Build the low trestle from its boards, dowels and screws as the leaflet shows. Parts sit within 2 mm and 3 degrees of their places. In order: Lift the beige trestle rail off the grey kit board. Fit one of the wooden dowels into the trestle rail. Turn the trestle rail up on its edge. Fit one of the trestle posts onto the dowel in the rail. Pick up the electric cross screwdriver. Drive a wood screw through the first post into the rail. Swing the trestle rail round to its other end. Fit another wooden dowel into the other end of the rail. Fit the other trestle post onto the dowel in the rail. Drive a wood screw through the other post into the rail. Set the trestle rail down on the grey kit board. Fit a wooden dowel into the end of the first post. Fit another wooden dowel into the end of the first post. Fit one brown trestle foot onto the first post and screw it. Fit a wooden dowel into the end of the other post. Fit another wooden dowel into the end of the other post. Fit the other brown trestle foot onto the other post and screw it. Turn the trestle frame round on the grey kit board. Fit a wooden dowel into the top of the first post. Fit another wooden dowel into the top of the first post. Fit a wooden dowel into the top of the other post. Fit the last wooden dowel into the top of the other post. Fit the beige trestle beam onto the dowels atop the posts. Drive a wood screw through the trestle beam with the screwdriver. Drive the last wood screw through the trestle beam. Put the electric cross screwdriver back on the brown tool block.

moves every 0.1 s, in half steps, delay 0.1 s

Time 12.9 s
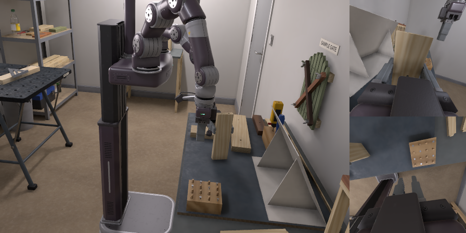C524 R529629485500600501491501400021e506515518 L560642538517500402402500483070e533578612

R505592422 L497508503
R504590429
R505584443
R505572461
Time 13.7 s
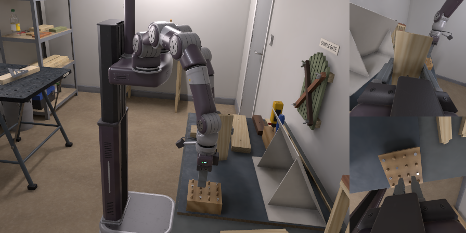C524 R531658463500600500491500400021e509548502 L560643538517500402402500483070e533580612

hold
hold
R499496502
hold
hold
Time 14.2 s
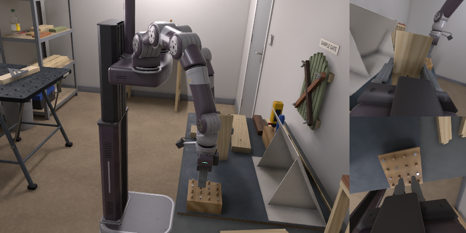C524 R531658463500600500491500400021e509548502 L560643538517500402402500483070e533580612

hold
hold
R501518498
R501536498
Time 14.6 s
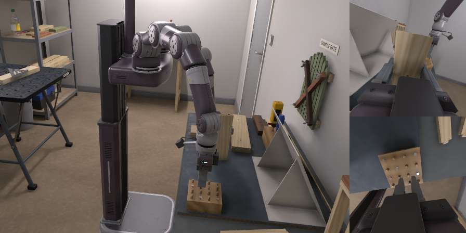C524 R531658463500600500491500400021e509547502 L560643538517500402402500483070e533580612

R500538500
R500528500501498498500
R499522502
R499518502500500500500
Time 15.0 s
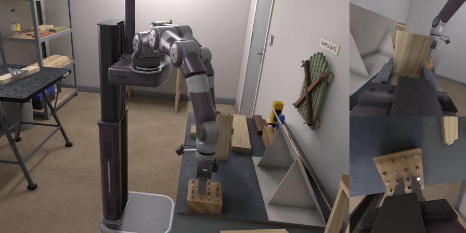C524 R532666462500600500492500400021e510555501 L560643538517500402402500483070e533580612

R499510502
hold
hold
R499498502500500500479
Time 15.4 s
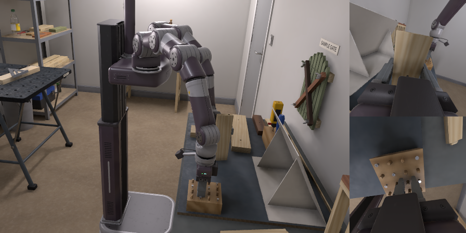C524 R531668462500600501492501400021e510557501 L560644538517500402402500483070e533580612

hold
hold
hold
hold
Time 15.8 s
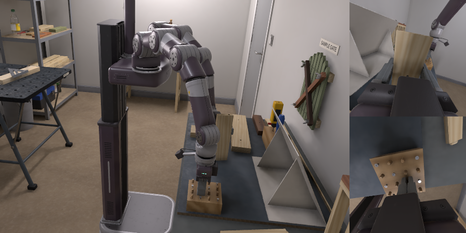C524 R531668462500600501492501400006e510557501 L560644538517500402402500483070e533580612

hold
hold
hold
hold
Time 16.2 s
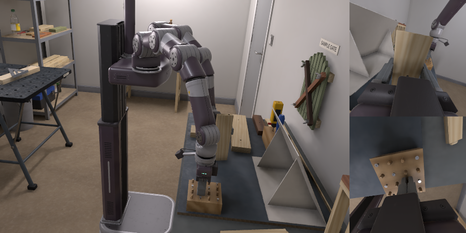C524 R531668462500600501492501400006e510557501 L560644538517500402402500483070e533580612

hold
R499484502
R500466506
R505442518500498500500
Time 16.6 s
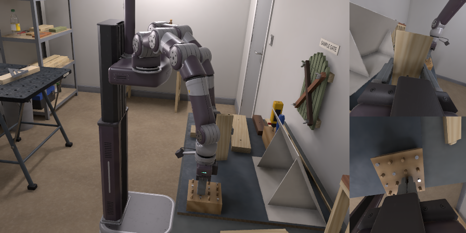C524 R531666462500600500492501400006e510556501 L560644538517500402402500483070e533580612

R512424537500496500500
R521412561500494500500
R528410583502492501500
R534414597502492501500
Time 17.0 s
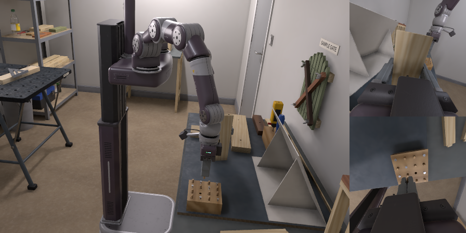C524 R535651472501600499495499400006e512540506 L560644538517499402402500483070e533580612

R536418601503490500500
R536422604503490500500
R536426604503490500500
R536428607502490501500
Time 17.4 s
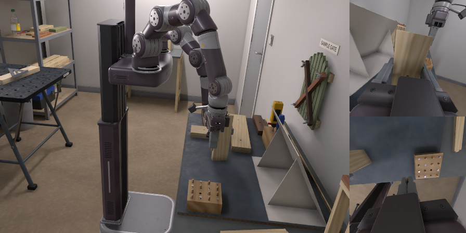C524 R543634493501600499502499400006e515521520 L560644538517499402402500483070e533581612

R538430608503490503500
R539434609504488501500
R539438609503488500500
R539442609503490500500
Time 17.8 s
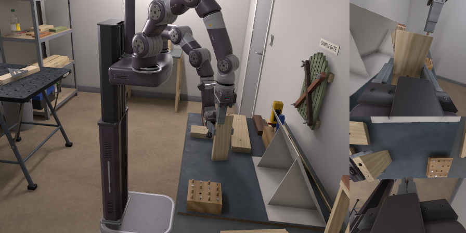C524 R551620515500600500510500400006e517508537 L560644538517499402402500483070e533581612

R538450605503490500500
R531472589503490500500
R524494567
R514502542501496498500
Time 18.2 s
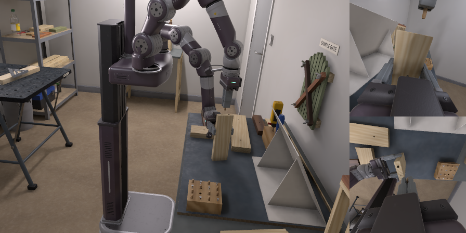C524 R558612535500600500516500401006e517501550 L560644538517498402402500483070e533581612

R506502524
R502500513
hold
hold
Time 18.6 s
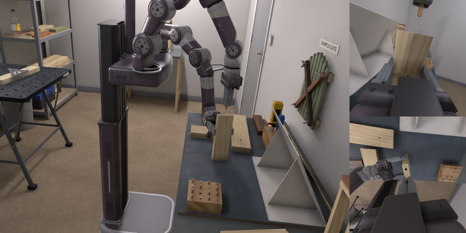C524 R560613539501600500517500402006e518501553 L560644538517499402402500483070e533581612

hold
R515510508499500502500
R528522511
R525524508
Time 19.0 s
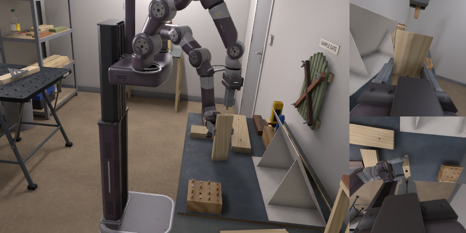C524 R562614540500600500518500402006e519502554 L560644538518499402402500482070e533581612

R512518505
R500512503
R497510503500500500500
R497512503
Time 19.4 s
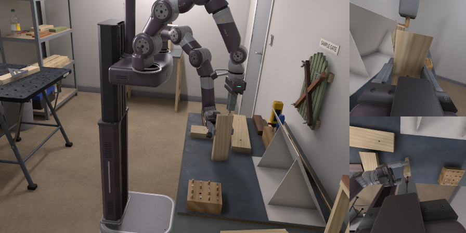C524 R564618540500600500518500402006e524506553 L560644538517499402402500483070e533581612

R499512502
R499512502
R499510502
R499508502
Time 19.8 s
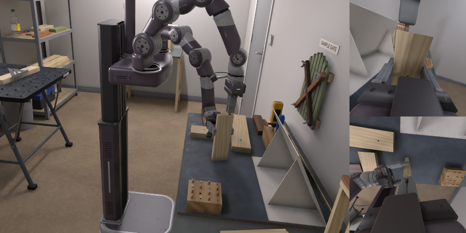C524 R564621541499600500518500402006e525508553 L560644538518499402402500482070e533581612

hold
hold
R499502502
R499498502500500500510
R499496502500500500508
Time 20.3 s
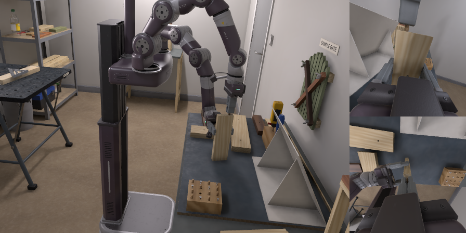C524 R564621540500600500518500402006e525508553 L560644538518499402402500482070e533581612

hold
hold
R497496503
R497482503
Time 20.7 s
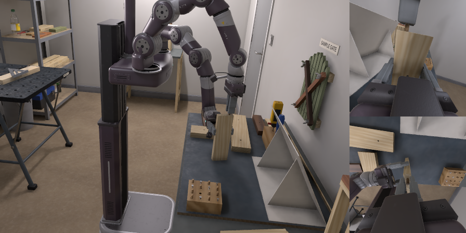C524 R564621540500600500518500402014e525508553 L560644538517499402402500483070e533581612

R499468502
R499472502
hold
hold
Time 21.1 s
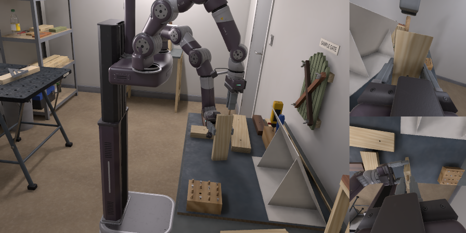C524 R564616540500600500518500402014e523505554 L560644538517499402402500483070e533581612

R499498502500500500486
hold
hold
hold
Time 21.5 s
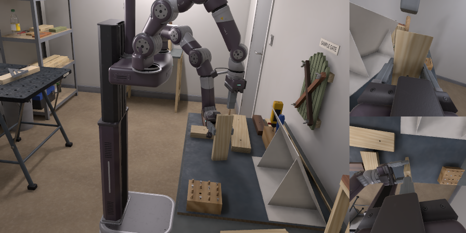C524 R564616540500600500518500402000e523505554 L560644538517499402402500483070e533581612

R499500502
R499506502
R499514502
R499516502
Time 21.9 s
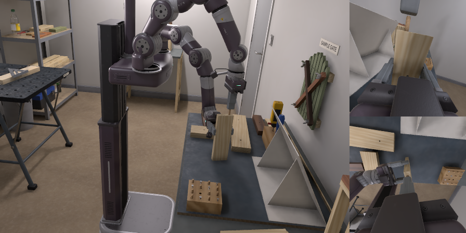C524 R564617540500600500518500402000e523505553 L560644538517499402402500483070e533581612

R497518503
R497524503
R499528502
R498530499
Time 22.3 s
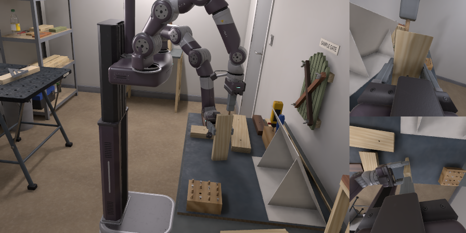C524 R564619541500600500518500402000e524507553 L560644538517498402402500483070e533581612

R497534500
R499532502
hold
hold
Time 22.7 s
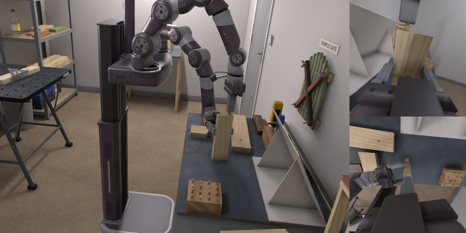C524 R564621541500600500518500402000e525508553 L560644538518498402402500482070e533581612

hold
hold
R497502500
R494476498500500500521
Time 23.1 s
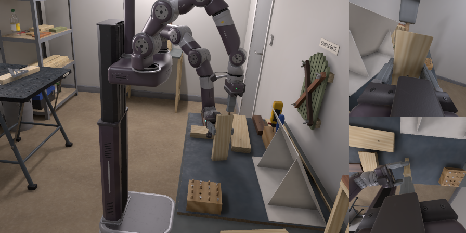C524 R564621541500600500518500402000e525508553 L560644538518499402402500482070e533581612

R477452487500506500500
R450442478500512500540
R419464468500520500540
R400492462499524502540 L497502503
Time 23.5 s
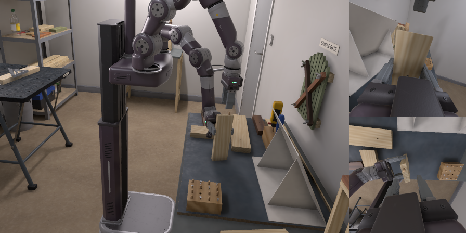C524 R557612537500600500512500401060e518502553 L560644538517499402402500483070e533581612

R393510467499526502533 L496488502
R395516477499526502500 L499470507503498500500
R406518489499522502500 L512446532500494500500
R420516497499518502500 L525434562498486499500
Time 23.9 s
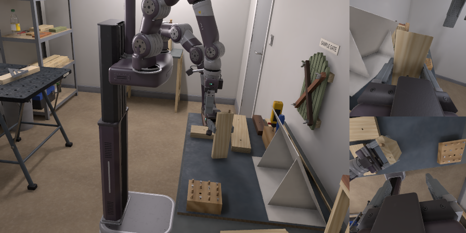C524 R536615530500600500493500400094e507497549 L560640539519501402402500481070e533577611

R452510503 L538438593498480499500
L548450612498474499500
L554462623497472500500
L555470626497470500500
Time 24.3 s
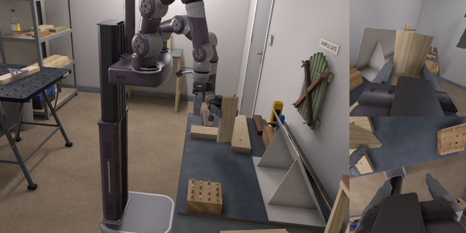C524 R528617530500600500488500401094e504496547 L568629559534501406406500466070e539562619

R497498500 L552476629498470499500
L552480629498468499500
L552486631498468499500
L552490631498468499500
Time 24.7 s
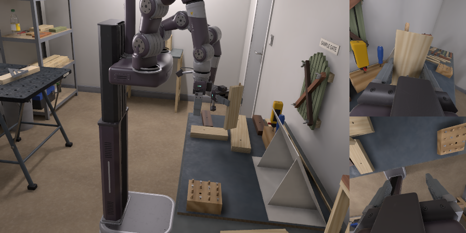C524 R528616530499600500488500401094e504496547 L580625585553501415415500447070e546557634

L554498630498468499500
L550506624498468499500
Re505500497 L539522604497472500500
L529532579498478499500
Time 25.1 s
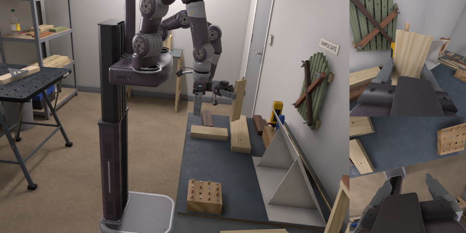C524 R528616530499600500488500401094e504496547 L590625612570500429429500430070e550557651

L517524544500488500500
hold
L497500503500498500500
L497498500
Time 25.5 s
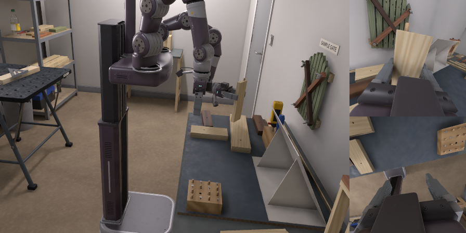C524 R528616530499600500488500401094e504496547 L593630619575500434434500425070e551562658

hold
hold
hold
R503520530
R508542560
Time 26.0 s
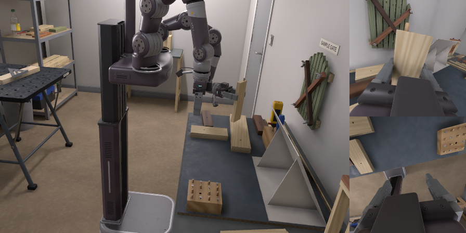C524 R528616530499600500488500401094e504496547 L593630619576500435435500424070e551562657

R514558587
R516566600500498500500
R518572607
R515574610501498498500
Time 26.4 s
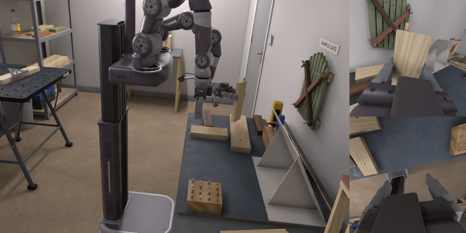C524 R532628545499600500488499401094e515503552 L593630619576500435435500424070e551562657

R515574610
R517574608500498497500
R520574608500496500500
R522572608
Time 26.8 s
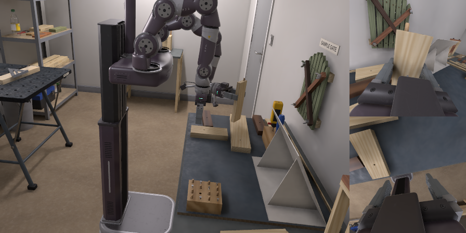C524 R535644568499600500489499401094e530518569 L593630619576500435435500424070e551562657

R522568605501498498500
R522566602
R520558589501498498500
R517546574
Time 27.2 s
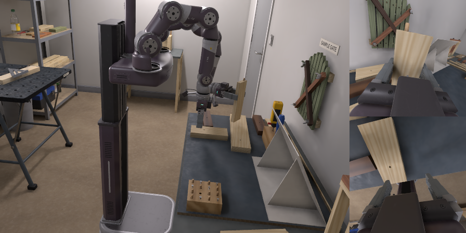C524 R539660590499600499490499400094e533533589 L593630619576500435435500424070e551562657

R511526545
R505508518
hold
hold
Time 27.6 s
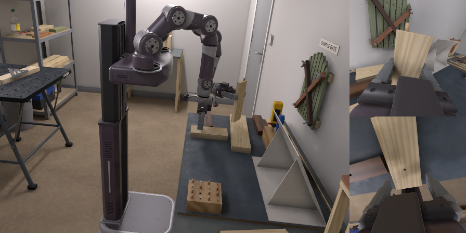C524 R541667601499600499491499400094e534540597 L593630620576500435435500424070e551562657

hold
hold
hold
R500498497
hold
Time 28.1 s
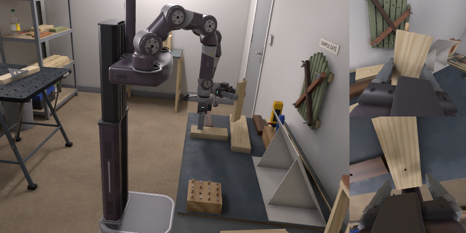C524 R541667601499600500491500400094e533540597 L593630620576500435435500424070e551562657

hold
hold
R500520503
R505538507500500497500
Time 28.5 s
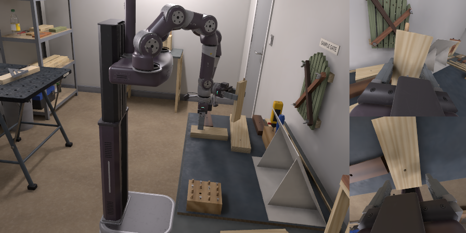C524 R542666600499600500491500400094e533540597 L593630619576500435435500424070e551562657

R503538505
R502528501
R498522499
R498522499
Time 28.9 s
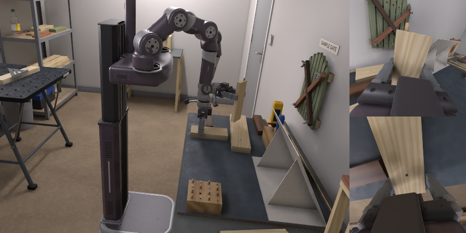C524 R542674601500600500491500400094e535547598 L593630620576500435435500424070e551562657

R498522499
R498520499
R498512499
R497504500
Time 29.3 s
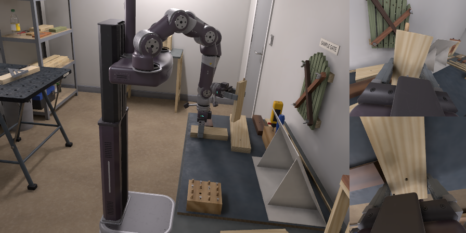C524 R543679601500600500491500400094e535552598 L593630619576500435435500424070e551562657

hold
R498498499500500500460
R498498499500500500460
R498498499500500500490
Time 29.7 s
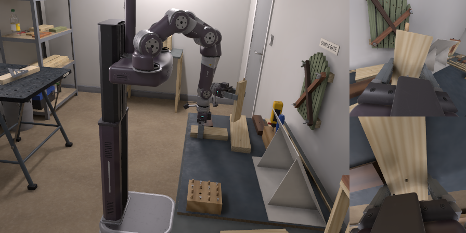C524 R542680601500600500491500400089e535553598 L593630620576500435435500424070e551562657

R498498499500500500490
R497498500500500500490
hold
hold
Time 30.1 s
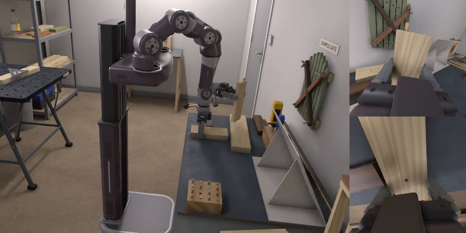C524 R543680601500600500491500400090e534553598 L593630619576500435435500424070e551562657

hold
hold
hold
hold
hold
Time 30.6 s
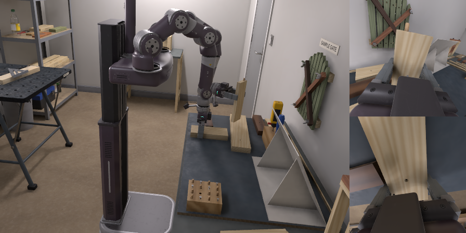C524 R543680601500600500491500400090e534553598 L593630619576500435435500424070e551562657

hold
hold
R494480498
R494460495500502500500
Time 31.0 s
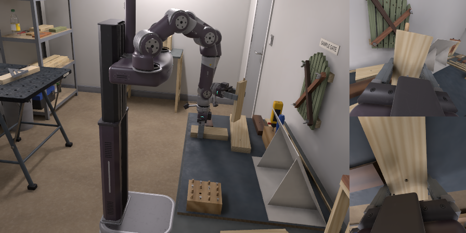C524 R543680602500600500491500400090e534553598 L593630619576500435435500424070e551562657

R489444485501508498500
R478440467500518500500 L494496495500502500500
R458452433498536499500 L483496471500508500500
R439472403497552500500 L471494442498516499500
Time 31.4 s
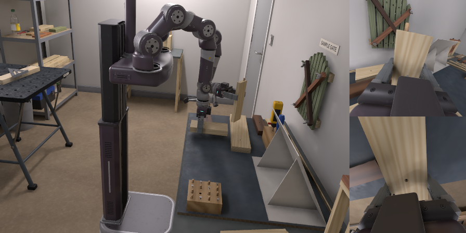C524 R541670598500600500485500401090e531543594 L593630619575500434434500425070e551562657

R426488387497562500500 L459494416498524499500
R425496386498564499500 L451494404500530500500
R425502386498562499500 L448496398500532500500
R425504389497562500500 L447498394498532499500
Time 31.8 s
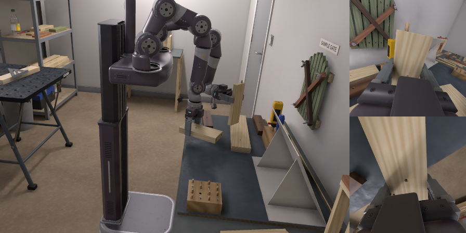C524 R528666576500600500446500416090e525539576 L586629604564499423423499436070e550562648

R426506390496564502500 L445500393498532499500
R428508391497564500500 L444502394500534500500
R428508391497564500500 L444504397500534500500
R428510391497564500500 L444508400500532500500
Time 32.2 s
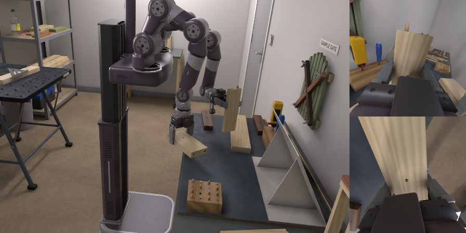C524 R514668552500600500414500448090e519541550 L575629581545498411411499455070e546563635

R431510394497562500500 L446514404500530500500
R435510398497558500500 L451522414501528498500
R443510410499552502500 L463532436501522498500
R454508428499542502500 L475538459500514500500
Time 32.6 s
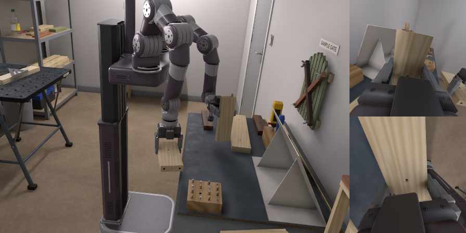C524 R499670529500600501400501491090e501543525 L565633560524498403403500476070e541567623

R473504458497526500500 L486534482500506500500
L494528498
L499520504
L499518504500500500500
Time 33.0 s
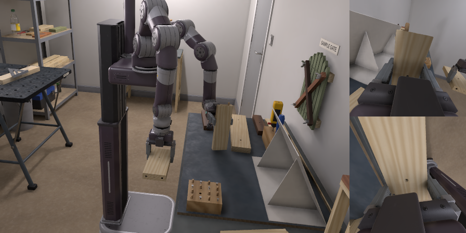C524 R493672519500600500401500511090e493545518 L562640554518498402402500482070e539575621

L497518503
L499516502
L497510503
hold
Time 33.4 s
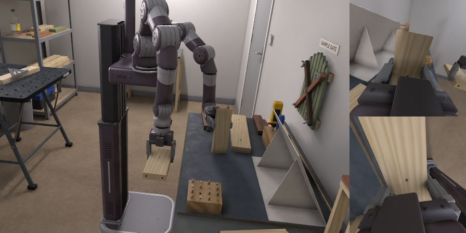C524 R493672519500600500401500511090e493545518 L562644554518498402402500482070e538579621

hold
hold
hold
hold
R503496503
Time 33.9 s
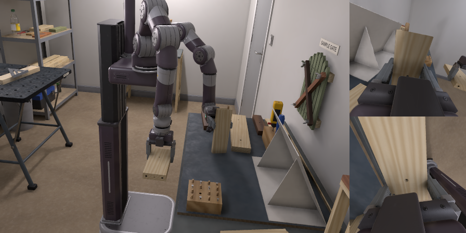C524 R493672519500600500401500511090e493545518 L562644554518498402402500482070e538579621

hold
hold
hold
R515470495499486502500
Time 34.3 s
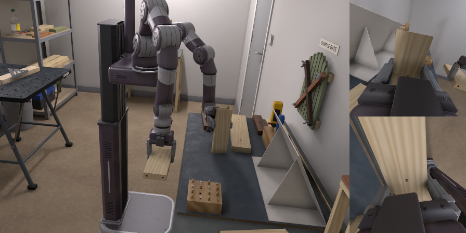C524 R493672519500600500401500511090e493545518 L562644554518498402402500482070e538579621

R534442485499470502500
R554428478500456500500
R565428477501446498500
R574430480500440500500
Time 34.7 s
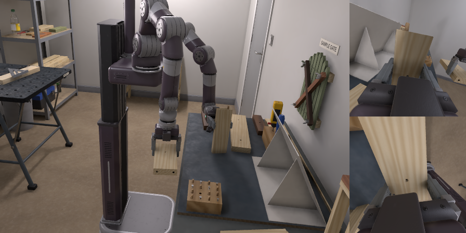C524 R500662516500600500400500492090e497536521 L562644554518498402402500482070e538579621

R580430485500438500500
R583430493498436499500
R584432502498436499500
R584432510500438500500
